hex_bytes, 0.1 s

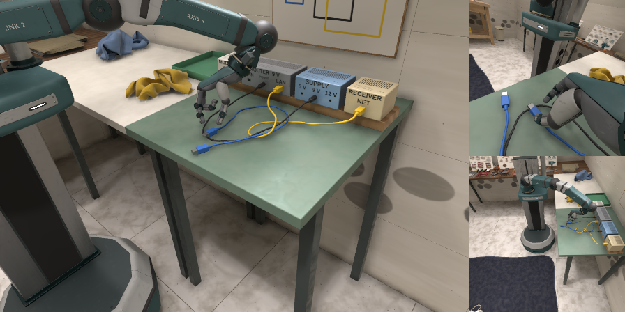R -86 378 729, -13 90 -42, -95 0 30, 17, tips 15 24 124, 15 69 125, 7 43 74. Base. Camera 417, -4 56 83, 100 7 0

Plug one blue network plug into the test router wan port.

7F97F58527F37FA812D26800800800800800800800800800800800800
